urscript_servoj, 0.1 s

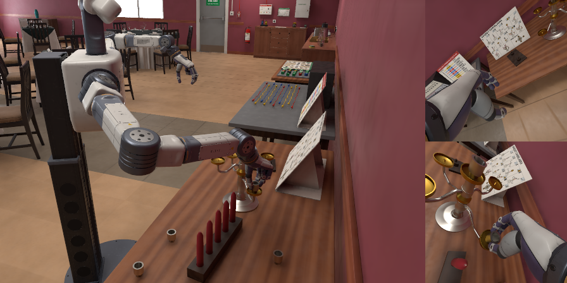R joints 57 68 -67 94 83 -46 -9, 573 -359 177, 0 -1 -100, 86 51 -1, 22, tips 15 28 124, 25 65 125, 7 65 125, -10 40 59, -21 40 54. L joints 39 104 -32 120 106 -54 -4, 429 400 373, 0 0 -100, -91 42 0, 55, tips 15 -12 125, 24 -82 125, 6 -82 126, -10 -40 66, -21 -39 59. Torso joints 719. Base. Camera 222 -1291 769, 19 90 -40, 98 -20 2
servoj([0.9919, 1.1902, -1.1704, 1.6362, 1.4445, -0.8075, -0.1594]) # right
rq_move(197) # right
set_thumb([0.015, 0.028, 0.124]) # right
set_index([0.025, 0.065, 0.125]) # right
set_middle([0.007, 0.065, 0.125]) # right
set_ring([-0.010, 0.040, 0.059]) # right
set_little([-0.021, 0.040, 0.054]) # right
servoj([0.6832, 1.8207, -0.5645, 2.0918, 1.8496, -0.9449, -0.0763]) # left
rq_move(108) # left
set_thumb([0.015, -0.012, 0.125]) # left
set_index([0.024, -0.082, 0.125]) # left
set_middle([0.006, -0.082, 0.126]) # left
set_ring([-0.010, -0.040, 0.066]) # left
set_little([-0.021, -0.039, 0.059]) # left
set_torso([0.719])
set_base([0.000, 0.000, 0.0000])

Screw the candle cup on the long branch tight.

servoj([0.9789, 1.1991, -1.1802, 1.7485, 1.0801, -0.8469, 0.4415]) # right
rq_move(236) # right
set_thumb([0.018, 0.038, 0.122]) # right
set_index([0.023, 0.059, 0.124]) # right
set_middle([0.006, 0.062, 0.124]) # right
set_ring([-0.010, 0.041, 0.057]) # right
set_little([-0.021, 0.041, 0.052]) # right
servoj([0.6819, 1.8187, -0.5627, 2.0912, 1.8476, -0.9464, -0.0751]) # left
set_little([-0.022, -0.039, 0.059]) # left
set_base([0.000, 0.000, -0.0004])
